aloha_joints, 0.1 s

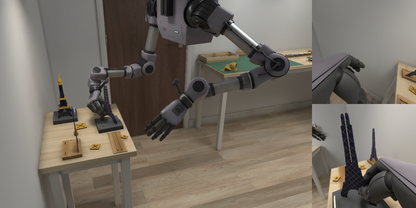R joints 5 6 92 64 -80 -29, 426 -106 75, -31 60 -74, 78 61 16, 0, tips 15 41 123, 21 53 125, 5 52 125, -12 43 56, -28 40 51. L joints -47 47 131 -6 -32 102, 348 331 192, 37 -53 -77, -82 -58 0, 96, tips 15 12 123, 26 -105 124, 5 -106 125, -16 -106 122, -40 -102 103. Torso joints 639. Base. Camera 774 1144 700, -43 -80 -41, -88 47 -1
[-0.814, 0.813, 2.278, -0.108, -0.553, 1.788, 1.00, 0.015, 0.012, 0.123, 0.026, -0.105, 0.124, 0.005, -0.106, 0.125, -0.016, -0.106, 0.122, -0.040, -0.102, 0.103, 0.080, 0.104, 1.597, 1.125, -1.405, -0.498, 0.00, 0.015, 0.041, 0.123, 0.021, 0.053, 0.125, 0.005, 0.052, 0.125, -0.012, 0.043, 0.056, -0.028, 0.040, 0.051, 0.639, 0.000, 0.000, 0.000]

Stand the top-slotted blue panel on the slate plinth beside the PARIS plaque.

[-0.815, 0.814, 2.278, -0.109, -0.553, 1.790, 1.00, 0.015, 0.012, 0.123, 0.026, -0.105, 0.124, 0.005, -0.106, 0.125, -0.016, -0.106, 0.122, -0.040, -0.102, 0.103, 0.079, 0.104, 1.597, 1.125, -1.404, -0.499, 0.00, 0.020, 0.076, 0.103, 0.019, 0.033, 0.115, 0.005, 0.033, 0.113, -0.012, 0.043, 0.056, -0.027, 0.040, 0.051, 0.639, 0.000, 0.000, 0.000]
